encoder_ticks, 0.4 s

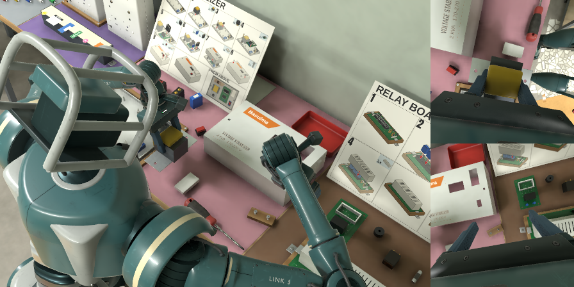R joints 65 55 -55 126 -116 99 60, 447 -219 173, 42 0 -91, 1 -100 0, 110. L joints 53 49 -52 124 -98 92 -22, 370 136 107, 0 -33 -94, -100 -3 1, 56. Torso joints 317. Base. Camera -254 -601 1214, 48 44 -76, 67 -74 0
2791,2669,1423,3487,727,3171,2736,110,2646,2605,1455,3461,933,3091,1794,56,317,0,0,2048

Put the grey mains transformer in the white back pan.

2789,2672,1423,3490,726,3169,2737,110,2653,2698,1527,3529,941,3086,2042,46,318,0,0,2048
